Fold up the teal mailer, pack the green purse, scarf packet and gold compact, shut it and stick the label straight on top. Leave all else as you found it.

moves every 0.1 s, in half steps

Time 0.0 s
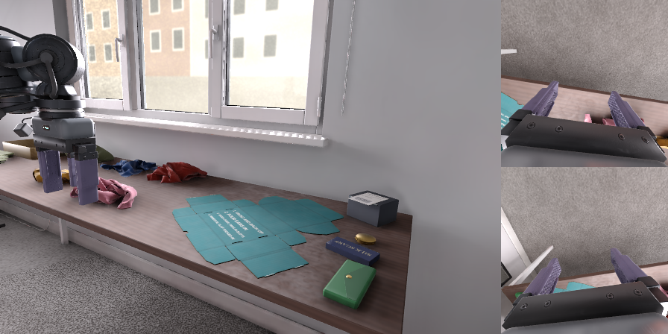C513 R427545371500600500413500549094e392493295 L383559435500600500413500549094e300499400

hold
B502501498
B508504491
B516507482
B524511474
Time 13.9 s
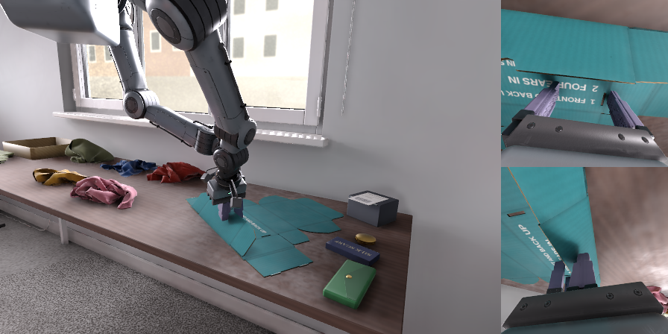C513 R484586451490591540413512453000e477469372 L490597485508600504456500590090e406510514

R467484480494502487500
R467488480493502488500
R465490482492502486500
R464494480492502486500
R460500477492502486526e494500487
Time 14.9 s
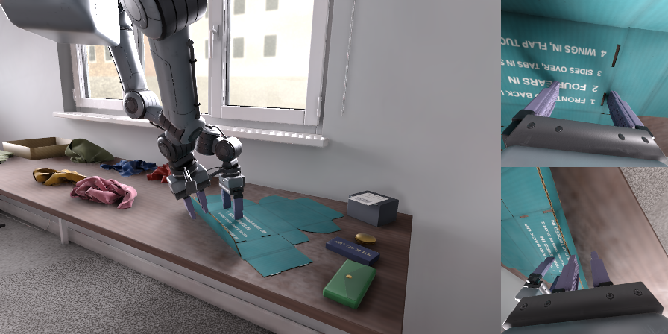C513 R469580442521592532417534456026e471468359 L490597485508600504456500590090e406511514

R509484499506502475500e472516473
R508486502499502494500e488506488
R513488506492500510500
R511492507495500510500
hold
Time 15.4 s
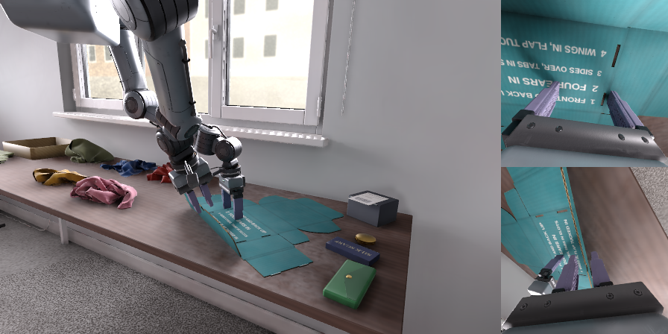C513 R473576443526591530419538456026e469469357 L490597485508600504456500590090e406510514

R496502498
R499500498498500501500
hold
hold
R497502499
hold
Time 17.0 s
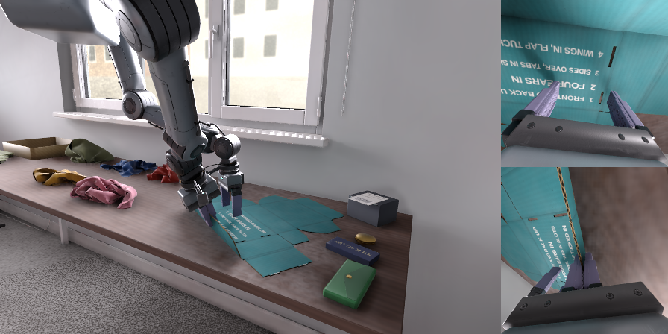C513 R477588445528591532421541455007e469475363 L488594485508600504456500590090e404511516

R451500530e498516520 L462494519
R444500532e499518524 L457498517
R446500531500500500500 L459500513
R450502529500502500500 L462502511
R454502528 L465502512500502500500
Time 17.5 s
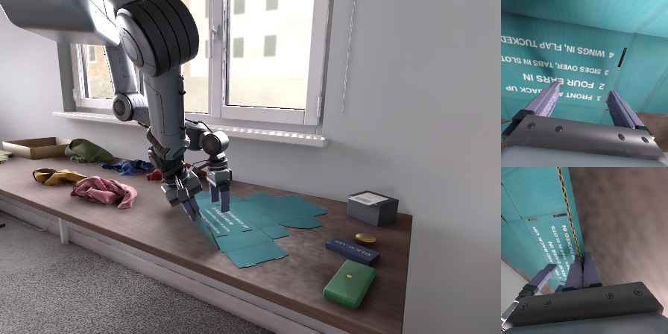C513 R464588454529590532420541456007e467481369 L478593490508600504455500590090e393513520

R461500524 L471500511
R473500517501500502500 L484506505
L496514500
L500520500
R502500499500500500500 L502522499
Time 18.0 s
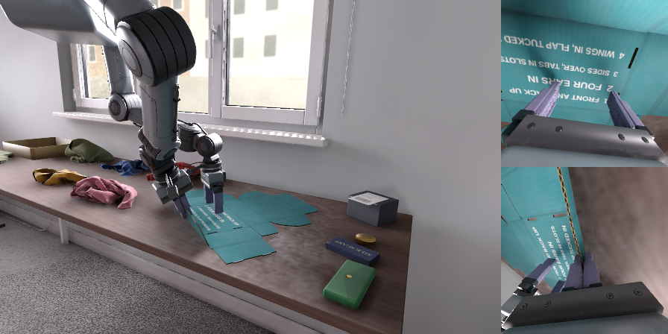C513 R458588457528591532420540456007e466484372 L474595491508600504456500590090e389514522

R500500500500500500515 L500518500
hold
hold
hold
hold
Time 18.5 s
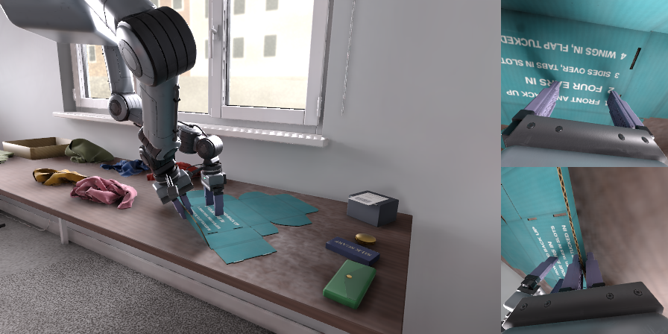C513 R458588457528591532420540456012e466484372 L474597491507600504456500590090e390514521

hold
R495490496 L498510501
R489468493 L498514501
R484454489e508480479 L498516501
R483450487e508480479
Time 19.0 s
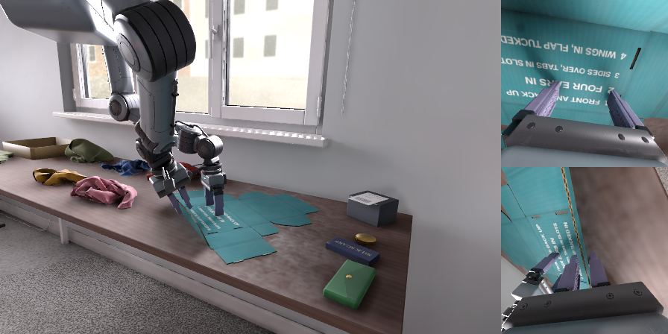C513 R455582456528591532420540456022e466481369 L474597491507600504456500590090e390513521

R486462485499506506478e499488475
R494484475497518514500
R500498469495524519500
R503502467496526521500
R503500467496528521500
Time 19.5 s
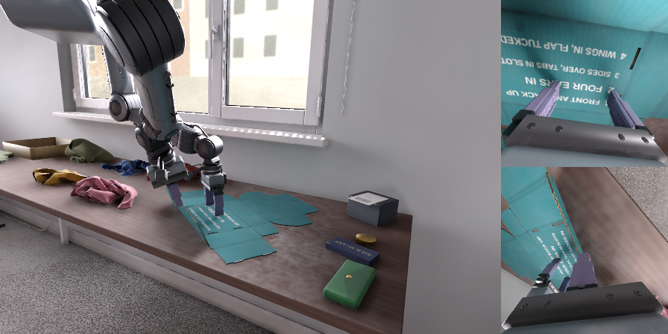C513 R454577451522594526411530467000e463480361 L474597491507600503456500590090e390514521

R503500467495528522500
R502500468495526522500
R503502467495526522500
R503502467495526522500
R504502472496526521500
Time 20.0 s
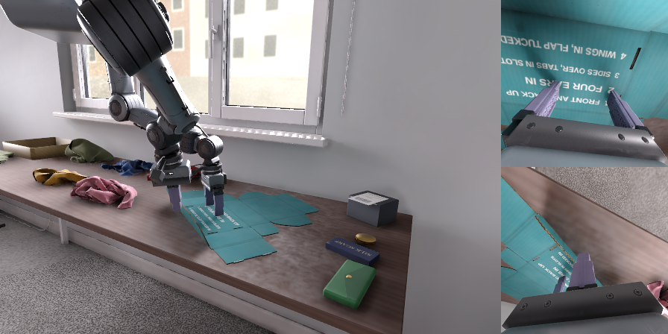C513 R454578442508598518401510490000e460480357 L474597491507600503456500590090e390514521

R510510466497528518500e499490487
R517522455498530513500
R525530449500532507500
R527534448500534504500
R521528461499526503500
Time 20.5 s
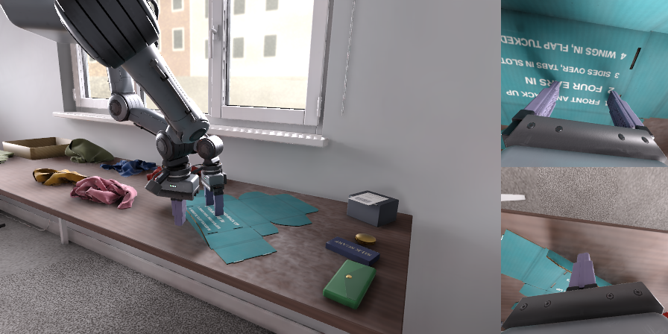C513 R460584430500599516403497522000e457478351 L474597491507600503456500590090e390514521

R509514480501512502500
hold
hold
hold
R526498500
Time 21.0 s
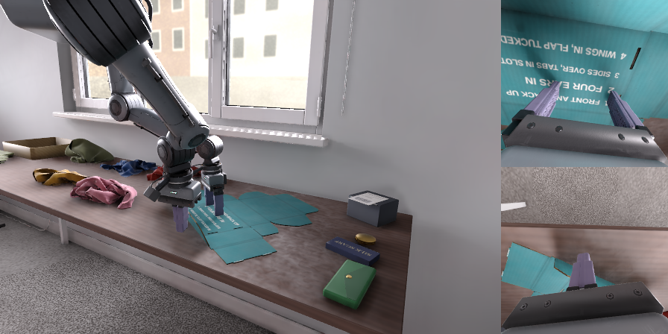C513 R461586427501599517404496527000e456478349 L474597491507600503456500590090e390514521

R553496505
R561490512
R553486517
R550484528e532496532
R545486538
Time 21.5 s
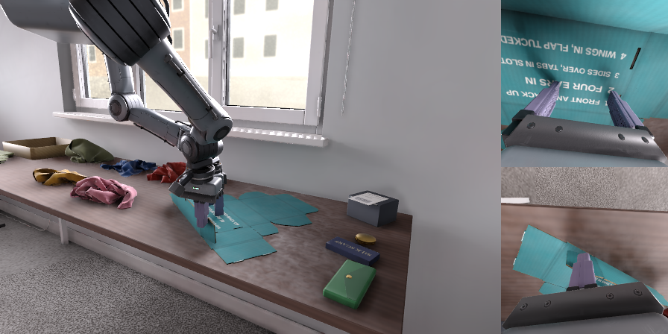C513 R474583431500599517404496527000e461477355 L474597491507600504456500590090e390514521

R530490549499498498500
R512496554499494498500
R498502553501484497500
R489506547501474494500
R481510538501468494500
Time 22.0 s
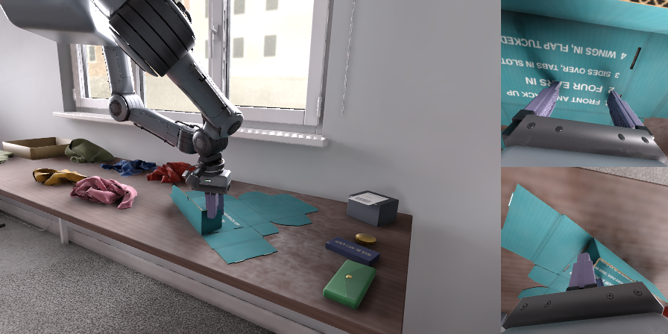C513 R478582445501599516401498516000e467480367 L474597491507600504456500590090e390514521

R477512531500468496500
R475516525500468496500
R473518521500468496500
R471520518499466494500
R471522513500466493500e504504521
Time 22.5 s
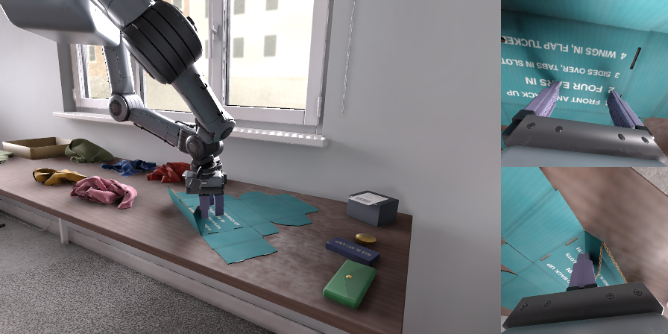C513 R471587452501599516401503484000e468483374 L474597491507600504456500590090e390514521

R470522509501468494500
R474520504500472496500
R482512502499482498500
R496502500500496500500
R514494496501516502500
